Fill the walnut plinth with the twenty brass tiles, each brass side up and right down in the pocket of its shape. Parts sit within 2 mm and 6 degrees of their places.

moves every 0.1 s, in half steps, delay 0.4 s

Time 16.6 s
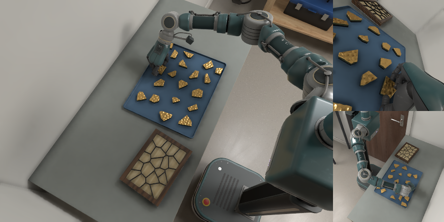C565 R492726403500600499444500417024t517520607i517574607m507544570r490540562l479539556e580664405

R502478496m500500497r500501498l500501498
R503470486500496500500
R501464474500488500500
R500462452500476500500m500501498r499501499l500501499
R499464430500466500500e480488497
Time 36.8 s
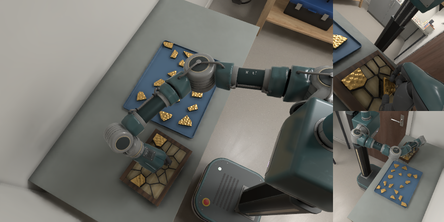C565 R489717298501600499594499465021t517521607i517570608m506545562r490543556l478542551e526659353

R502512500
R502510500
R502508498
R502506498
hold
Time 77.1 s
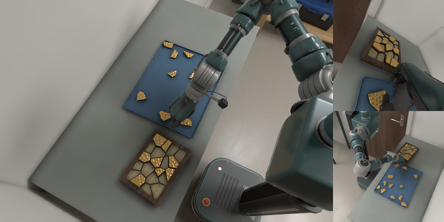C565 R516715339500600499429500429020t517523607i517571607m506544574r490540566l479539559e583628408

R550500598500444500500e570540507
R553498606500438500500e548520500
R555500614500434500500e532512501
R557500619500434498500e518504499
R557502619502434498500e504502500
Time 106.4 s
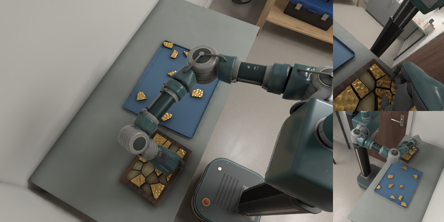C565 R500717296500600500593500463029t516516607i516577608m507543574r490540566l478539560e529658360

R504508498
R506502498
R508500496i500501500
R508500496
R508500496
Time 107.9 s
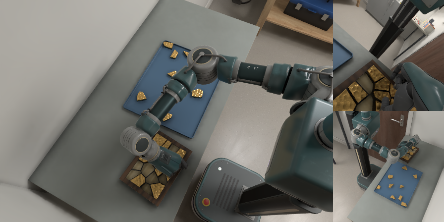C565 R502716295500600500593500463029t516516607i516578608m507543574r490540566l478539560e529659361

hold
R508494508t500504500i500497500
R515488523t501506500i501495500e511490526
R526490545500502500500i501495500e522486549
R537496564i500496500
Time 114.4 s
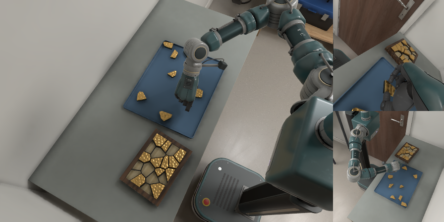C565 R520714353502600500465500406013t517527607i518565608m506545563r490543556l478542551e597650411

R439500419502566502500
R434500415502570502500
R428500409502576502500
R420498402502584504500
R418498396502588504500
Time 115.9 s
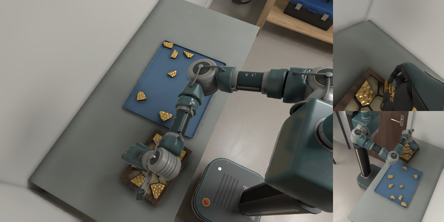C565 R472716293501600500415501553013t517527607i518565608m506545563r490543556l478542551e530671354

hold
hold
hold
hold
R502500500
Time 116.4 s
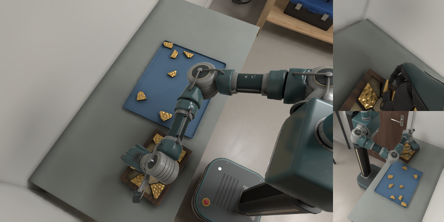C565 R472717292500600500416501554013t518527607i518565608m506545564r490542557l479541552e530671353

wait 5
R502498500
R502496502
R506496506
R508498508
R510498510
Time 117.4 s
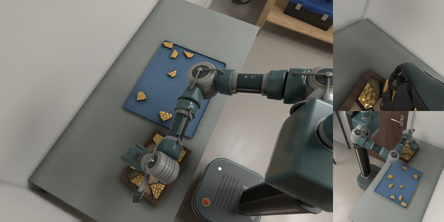C565 R472717293500600500416501554013t518527607i518565608m506545564r490542557l479541552e530671354

R510500510
R508500508
R506502506
hold
R502502498
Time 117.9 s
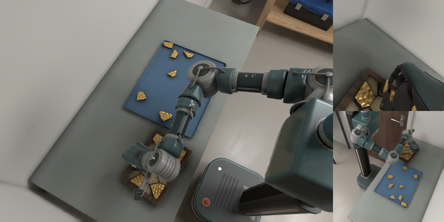C565 R473716295500600500416501554013t518527607i518565608m506545564r490542557l479541552e531671356

R500502494
R498502492
R496502492
R496502492t499504498i500497499m500499501r499500501
Rt500504499i500497500m500499500r499500500
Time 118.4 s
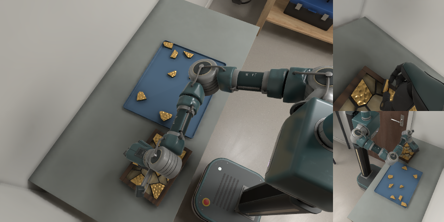C565 R474717296500600499416501554013t518527607i518565607m506545564r490542557l479541552e532672357

Rt500503501i500498502m500499510r500498509l500498508
Rt500502501i500497502
Rt499503501i500497501
Rt500503500i501495500
Rt500503500i501495500
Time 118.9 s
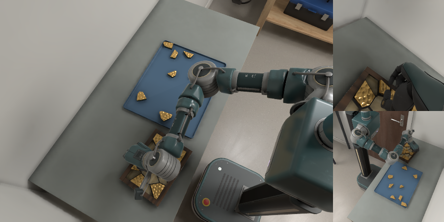C565 R473717294500600500416501554004t518533605i518559606m506544565r490542558l479541552e531672355

Rt500503500i500495500
Rt500498500i499505500
R502496498500492500500t500491500i498512500
R502494498500482500500t499486500i498516500
R502494500500464500500t499484501i498517500
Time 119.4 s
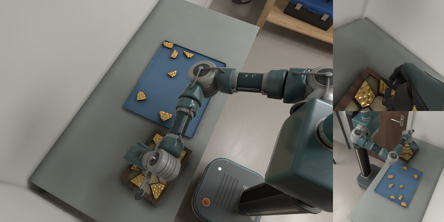C565 R473717294500600500416501554000t518537606i519554608m506544574r490540566l478539560e531672356

R502496502500446500500t498489501i498513499
R502498502500426500500t498493500e523478563
R502500502500412500500i500503500
R502498502500404500500t500498499
R502500500500402500500t501499500e526468557
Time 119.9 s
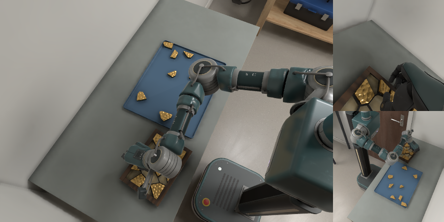C565 R473717294501600500408501539022t517522607i517572608m506544574r490540566l478539560e533670361

R502498500498404500500
R502500500498406500500e509458530
R500498500498410500500
R498498500498416500500
R500498498498422500500
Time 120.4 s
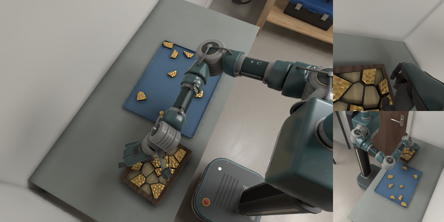C565 R473717295501600501407501462029t516517607i516577608m506544574r490540566l478539560e539663376

R502500498498428500500
R502500498500440500500
R500498498500458500500
R502500498500474502500
R502500498
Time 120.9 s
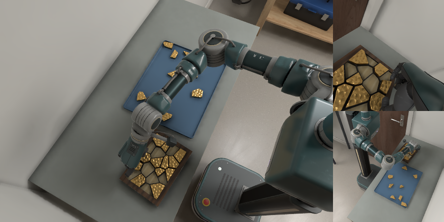C565 R473716296501600500451500413029t516517607i516577608m506544574r490540566l478539560e538659377

hold
hold
hold
R502510496502502498500
R502518496
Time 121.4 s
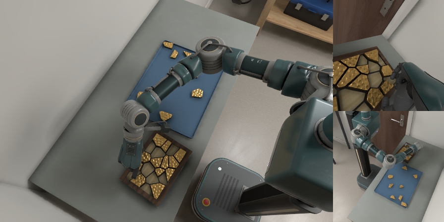C565 R473716296500600499483499402029t516517607i516577608m506544574r490540566l478539560e536662373

R502520496500502500500e500504498
R502514498
R502508502
R504502504
R502500504
R502500504
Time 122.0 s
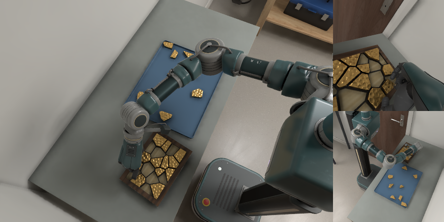C565 R473719296500600500481500402029t516517607i516577608m506544574r490540566l478539560e536662372

R502500504
R504498504
R504494502
R502488500
R500482498
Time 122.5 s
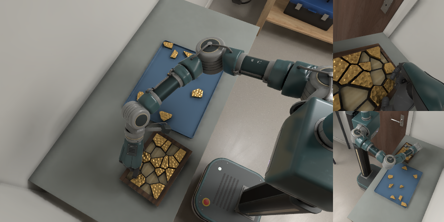C565 R473720297500600500481500402029t516517607i516577608m506544574r490540566l478539560e537663373

R500478496
R502478496
R502482498
R500490498
R500496498
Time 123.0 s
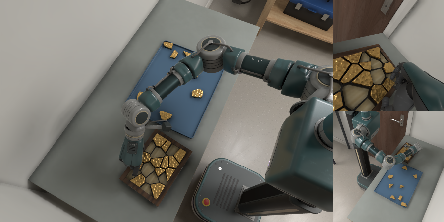C565 R474718298500600499481500402029t516517607i516577608m506544574r490540566l478539560e537661374

hold
hold
R504492508500508500500t501506500i501495500
R507486522500518500500
R512488547500532500500i500495500
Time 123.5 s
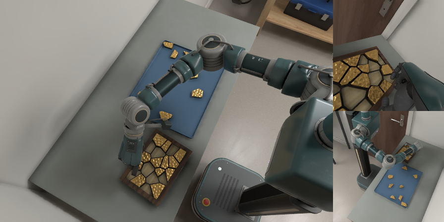C565 R474715298500600499481500402029t516517607i516577608m506544574r490540566l478539560e537660374

R515496567502546500500i500497500e547478562
R520500593502564500500
R525498611500576500500t499497500
R529498623500584500500t500500499i501496499m500500499r500500499l501500499
R529498625500588500500i500499500m500500501r500499500l501500500
R529500625500590500500t500502499i500498499m500499500r499500500
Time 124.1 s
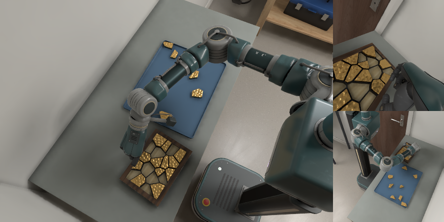C565 R476713309500600500456500410020t517523607i517571608m506544574r490540566l478539560e547656387

R527500627500590500500t500501500i499502500m500500501r500500501
R526500629500590500500e575498533
R526500629500590500500
R527500627502590498500
R529500627502590498500
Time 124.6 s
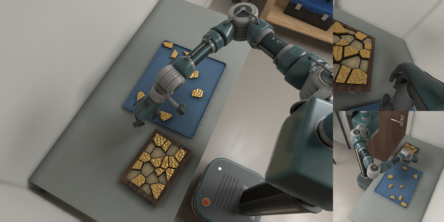C565 R483713341500600499407500464018t517523606i517569607m506543574r490540566l479539560e570654404

R527498627502590500500
R528498629502590500500e526498507
R526500629500590498500e514496505
R526498629500590498500e500498500
R527500627500590498500e492502498
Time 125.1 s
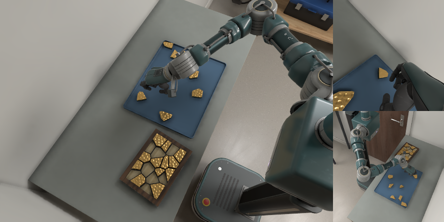C565 R489713374500600499408501540019t517523606i517571607m506544575r490540566l479539560e583654408

R527502627502590498500e482502495
R527508625502588498500e476506493
R525512619502584500500e468508491
R524520601500572500500
R519526581500558498500
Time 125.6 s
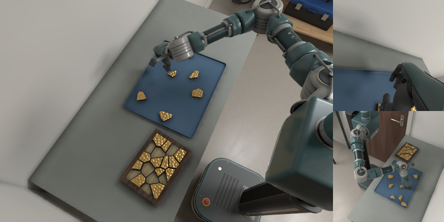C565 R496713408500600499463501593019t517523606i517571607m506544575r490540566l479539560e584654408

R514532553500540498500
R509534532502526500500
R505526514502512500500
R502514504
hold
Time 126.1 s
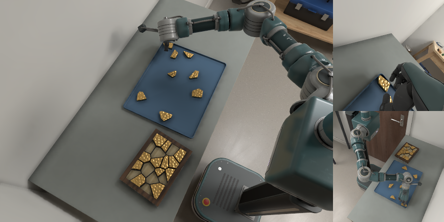C565 R501718435500600499525501597019t517523606i517571607m506544575r490540566l479539560e577657406

hold
hold
hold
hold
R500496496
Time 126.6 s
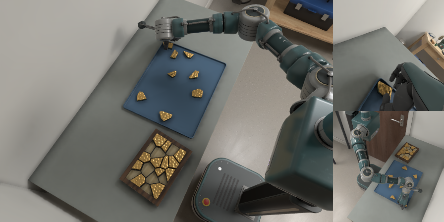C565 R502722438500600500533500594019t517523606i517571607m506544575r490540566l479539560e575659405

R500496494
hold
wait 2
R502512498500502500500
R502524498t500503500i500498500
R500524498t501505500i501495500
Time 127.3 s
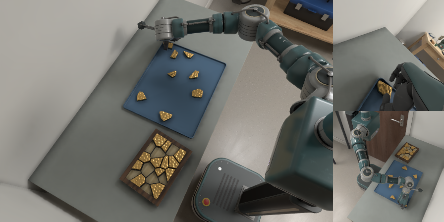C565 R502722437500600500533500594019t517523606i517571607m506544575r490540566l479539560e575659405

R500510498
R500500498500500502500i500496500
R502500496t500497500i500498501
Rt500501499i501496499m500500499r500500499l500500499
Rt500507497i501493497m500500497r500500497l500500497
Rt501512496i502489495
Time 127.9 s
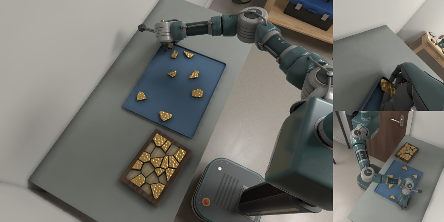C565 R502726438500600500534500594013t517527606i518567607m506544575r490540566l479539560e575660404

Rm500500497r500500497l501500497
Rt501512495i502488495m500500497r500500497l501501497
R500498498m500500497r500500497
R500494498m500500497r500500497l500500498
R500486498m500500497r500500497l500500498
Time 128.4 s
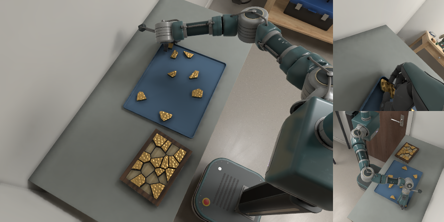C565 R502726437500600500534501594013t518527606i518566607m506544572r490540564l479539557e575660404

R502478496
R503470486500498500500m500500497r500501498l500501498
R503464472500494500500
R500462450500488500500m500500497r499501498e512480509
R501464428500480500500
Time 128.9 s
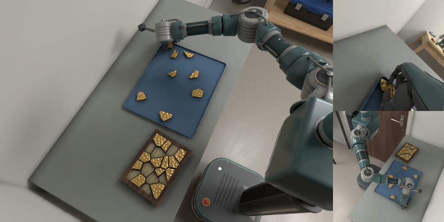C565 R502725437500600499533501594013t518527607i518566608m506544567r490540559l479539554e575660404

R502468402500474500500m500501498r500501499l500501499
R503476382500468500500
R502486370500464500500
R502494364500462498500r499502499e494502498
R502498362500464498500
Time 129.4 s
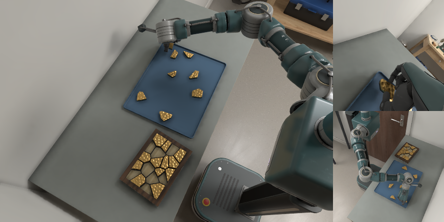C565 R502716426500600499523501597013t518527607i518566608m506544563r490541557l479541552e579656407

R500498364500464500500
R502500364498462500500
R502500364498462500500e461512482
R502500364498464500500e451508478
R502500364500464500500
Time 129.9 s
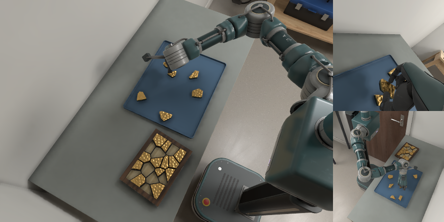C565 R503714393500600500493500600014t518527607i518566608m506545562r490543556l478541551e577658406

R502498364500462500500e436508463
R502498362500462500500e422478461
R502498364500462500500e410454452
R502500366500464498500e408454442
R502502368498464498500e413458432
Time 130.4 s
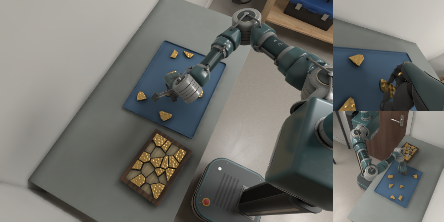C565 R503714359500600500461500592014t518527607i518566608m506545562r490543556l478541551e564661399

R503502374498466500500e423468431
R505504392500470500500e439486435
R504504412500476500500
R501508438500484500500
R500508460498490500500
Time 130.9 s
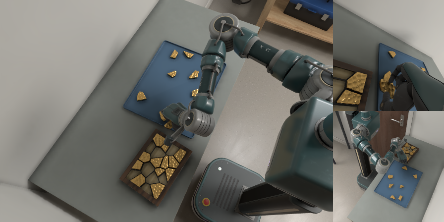C565 R504714326501600500433501575014t518527607i518566608m506545562r490543556l478541551e541651383

R501506480
hold
hold
hold
hold
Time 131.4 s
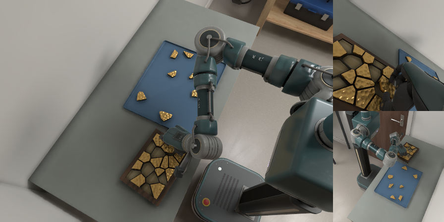C565 R504716309501600500422500563014t518527607i518566608m506545562r490543556l478541551e534652373

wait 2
R502500500
hold
R500500498
Rt499511495
R500502496500498500500
R504508498
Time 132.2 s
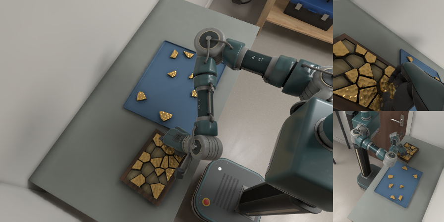C565 R505716309501600499422501563014t518527607i518566608m506545562r490543556l478541551e534653373

R504514498502496500500
R504516498
R502516498
R502512498
R500506498
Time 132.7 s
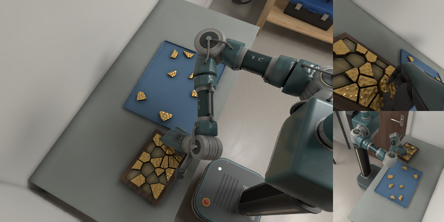C565 R505718309501600500421501562014t517527607i518566608m506545562r490543556l478541551e535653373

hold
hold
Rt500506498i501493498
R500496498t501500500i500499500
R500488498t500499500i500501500
R500482500t500498500i500502500
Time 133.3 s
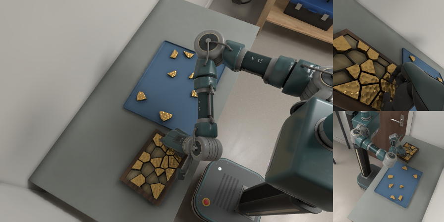C565 R505720309501600500421501561014t517527607i518566608m506545562r490543556l478541551e535655373

R500478510500496500500t499497500i499504500m500500501r500499501l500500501e507478516
R497480524500492500500t500498500m500499505r500498504l500500503e517470531
R494486550500486500500m500498507r500499503l500499503
R493494572500482500500t500499499i500502499m500498508r500499506l501498505
R496498598500476500500t499493500i499507499m500500506l500499503
